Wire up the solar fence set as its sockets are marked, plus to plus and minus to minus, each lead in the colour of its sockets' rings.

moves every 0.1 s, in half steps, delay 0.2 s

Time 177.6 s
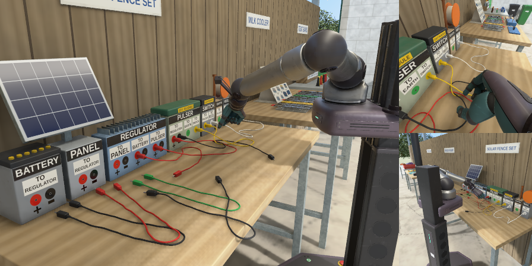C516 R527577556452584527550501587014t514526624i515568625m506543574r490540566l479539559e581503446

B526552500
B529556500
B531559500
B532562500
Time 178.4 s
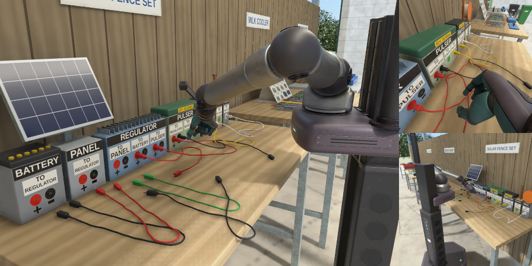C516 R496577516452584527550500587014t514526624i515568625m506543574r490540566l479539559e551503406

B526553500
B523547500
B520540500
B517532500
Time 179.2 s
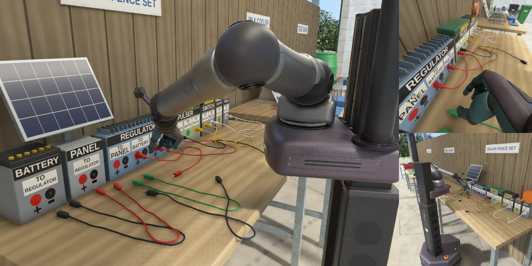C516 R469577482452584527550500587014t514526624i515568625m506543574r490540566l479539559e524503372

hold
hold
hold
hold
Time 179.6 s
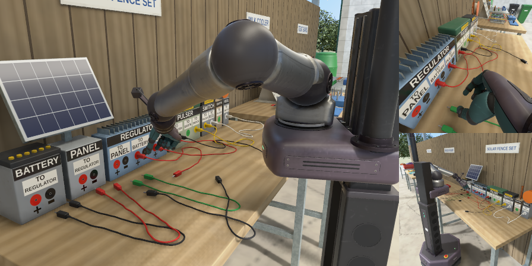C516 R469577481452584527550500587014t514526624i515568625m506543574r490540566l479539559e523503371

hold
hold
R508516501
R514534499501500502500
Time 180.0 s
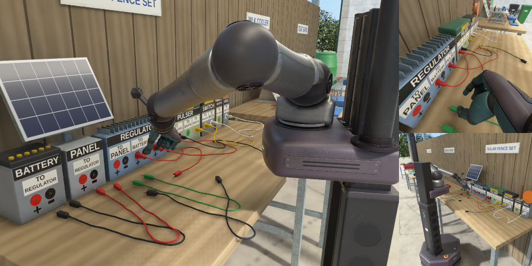C516 R469577480452584527550500587014t514526624i515568625m506543574r490540566l479539559e523503371

R520554499502498503500
R523560500502498506500
R521552501
R516538500
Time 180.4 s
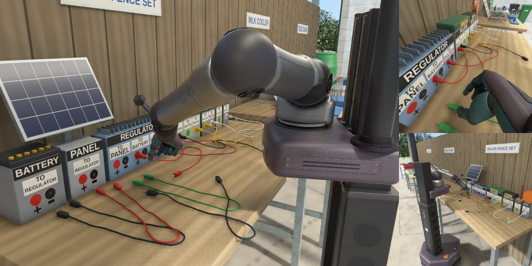C516 R470582480452583527549500587014t514526624i515568625m506543574r490540566l479539559e523505370

R510520500501500502500
hold
hold
hold
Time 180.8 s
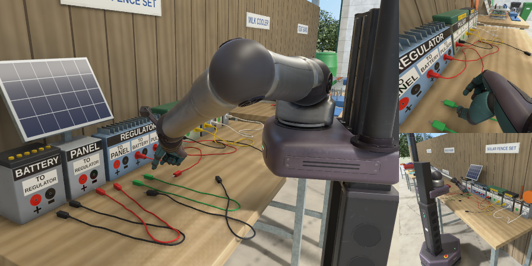C516 R473589480450582528549500587014t514526624i515568625m506543574r490540566l479539559e522509370

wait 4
R502500503
hold
hold
R501498502
hold
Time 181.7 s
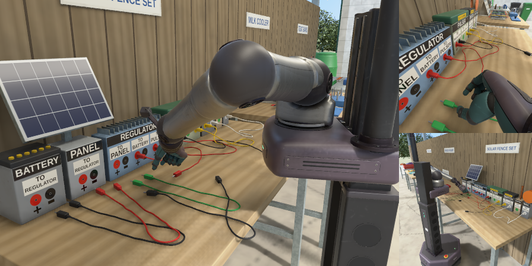C516 R473590480450582528549500587014t514526624i515568625m506543574r490540566l479539559e522509370

hold
R489504509
R472512517
R457526526500502500500
R450540530
R460550524
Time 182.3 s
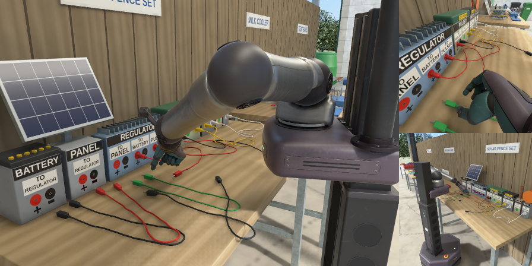C516 R471590481450582528549500587014t514526624i515568625m506543574r490540566l479539559e521510371

R478552515
R495540507
R501524502
R501510502
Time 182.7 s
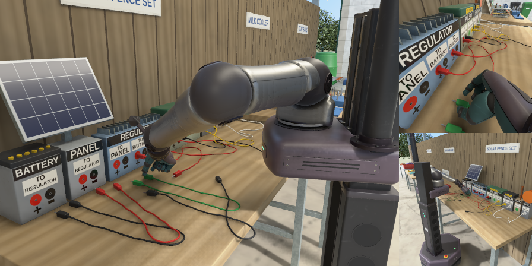C516 R464598485450582529550500587014t514526624i515568625m506543574r490540566l479539559e514518375

R501504502
hold
hold
Rt500504500i500495500
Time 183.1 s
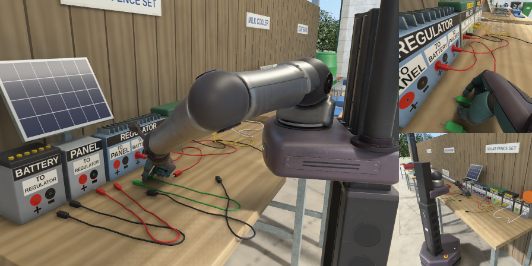C516 R463601485450582529550500587014t515526624i515568625m506543574r490540566l479539559e514521375

hold
Rt500504500i500495500
Rt500504500i501495500
Rt500504500i501495500
Rt500504500i501495500
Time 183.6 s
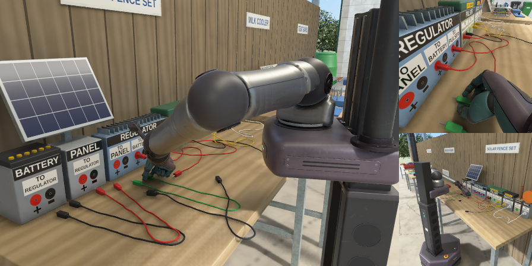C516 R463601485450582529550500587009t515530624i515563626m506543574r490540566l479539559e514521375

Rt500504500i501494500
Rt500504499i500495498
Rt501511496i502488495m500500497r500500497l500501498
Rt502517494i503484493l501500497
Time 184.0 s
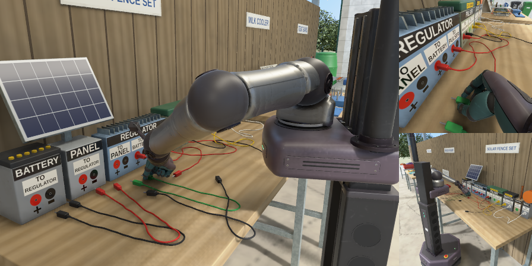C516 R463601485450582529550500587004t515533625i516559626m506544574r490540566l479539559e514521375

R501496502t501511497i502491497m500500497r500500497l501500497
R501486502t500508498i500493498m500500497r500500497l501501498
R504468505m500500497r500500497l501500498
R510444513m500500497r500500497l500500498
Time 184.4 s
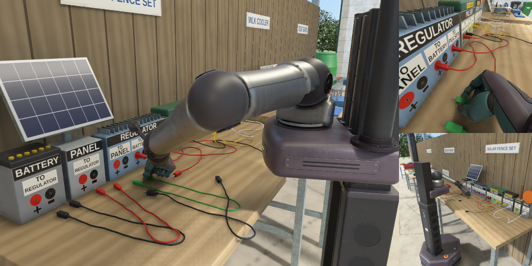C516 R463601485450582529550500587002t516533624i517557625m506544571r490540563l479539557e514521375

R517422528500502500500m500500497r500500497l500500498
R528414552
R543422576t501508498m500500497r500501498l500501498
R554444600
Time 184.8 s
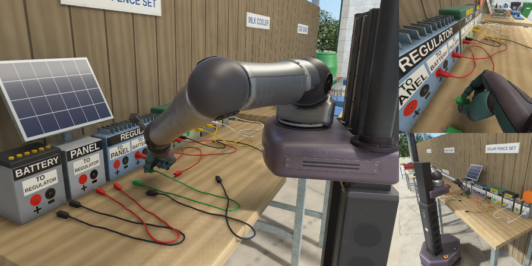C516 R464593487450582529550500587003t515533624i516558626m507544567r490540560l479540554e513514376

R562470614500502500500m500500497r500501498
R569488622
R570496623m500501498r500501499l500501499
R570496623
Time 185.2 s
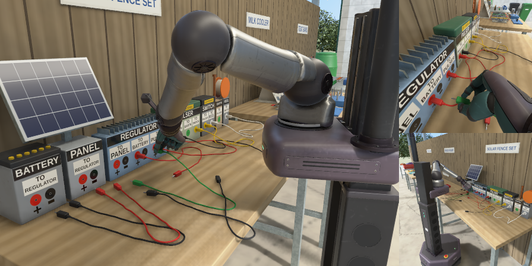C516 R471583499450582529550500586003t515533624i516558626m507544565r490541558l479541552e505495390

R567496623
R569498622500502500500r499501499
R569498622
R569498622
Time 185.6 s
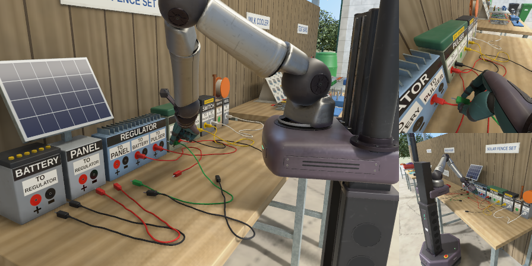C516 R483583523451582529551500586003t515533624i516558626m507545562r490542556l478541551e497476424

R569498622
R569498622498502501500
R569500622
R564504623500502500500
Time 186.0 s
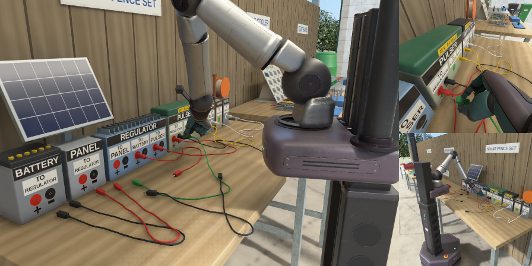C516 R495583543451582529552500586003t515533624i516558626m507545562r490542556l478542551e501469455

R556514619e542520614
R526532597r500501500e517542586
R495548571t502510497i502490496e491558556
R474542541t502512496i502488495
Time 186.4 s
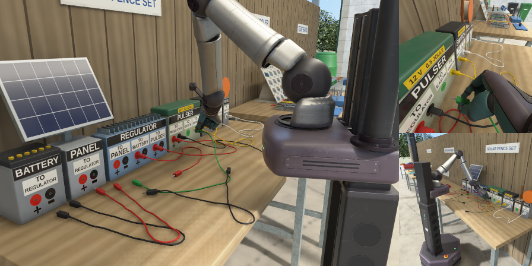C516 R505583564451582529552500585003t515533624i516558626m507545562r490542556l478542551e510469477

R470526524t502514495i503487495
R480508511t501508498i501493498
hold
hold
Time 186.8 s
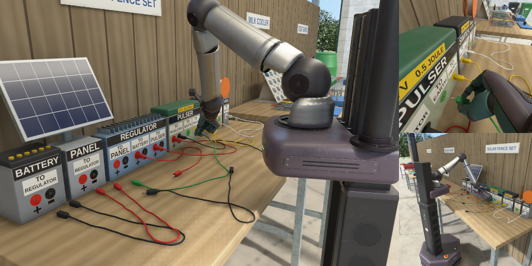C516 R503590574452582529552500585003t516534624i516557625m507545562r490543556l478542551e509477485

hold
hold
hold
hold
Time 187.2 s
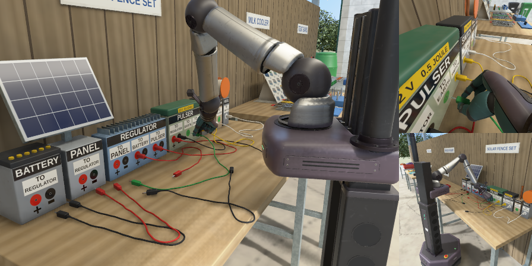C516 R501591575452582530553500585003t516534624i516558625m507545562r490543556l478542551e508478485

R503498498
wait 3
R496496501499496498500
R489496506496494495500
R485496507
R486498508
R489498506
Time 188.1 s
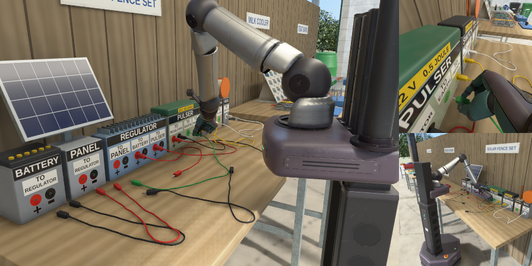C516 R501591575452583528551500586003t516534624i516558625m507545562r490543556l478542551e508478485

R491498505
hold
hold
Rt500508497
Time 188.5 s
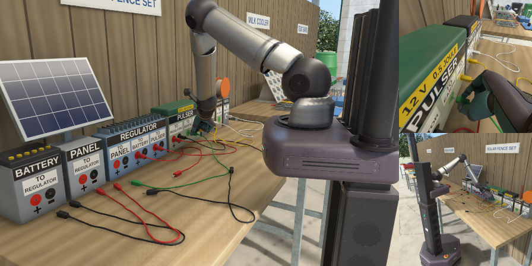C516 R498591576453584527550501586003t516534624i516558625m507545562r490543556l478542551e508478485

hold
hold
hold
hold
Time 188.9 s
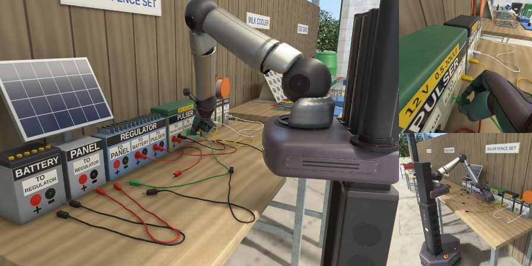C516 R498590577453584527550501586003t516534624i516558625m507545562r490543556l478542551e507478485

hold
R496498501t500510497i502488496
R491498502t500511497
R487498503i502487496
R482498504t501513496i502486495
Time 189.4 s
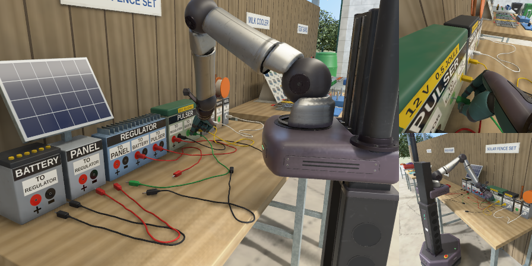C516 R498590577453584527550501586003t515534624i516558625m507545562r490543556l478542551e507478484

R481498505t502515495i503483493
R478498505t502518494i504480492
R480498503t504520492i504477490
R480498503t506523491i504475488
